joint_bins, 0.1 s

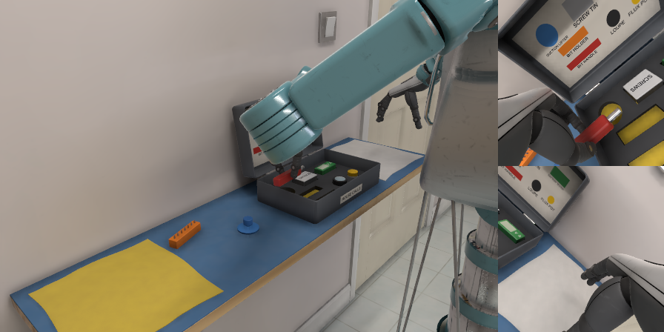R joints -4 53 -16 134 22 -72 45, 368 -289 138, 0 0 -100, 100 0 0, 96, tips 15 -12 123, 21 106 124, 4 106 125. L joints 48 36 -71 111 28 -85 73, 428 140 101, -19 -1 -98, -98 -9 19, 6, tips 15 -33 124, 15 -62 125, 7 -44 63. Torso joints 396. Base. Camera -137 835 488, 65 -65 -38, -72 -70 -3

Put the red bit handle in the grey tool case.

128 128 128 128 128 128 128 255 128 128 128 128 128 128 128 128 128 127 123 123 128 124 127 131 0 128 128 128 128 128 128 128 128 128 128 128 128 128
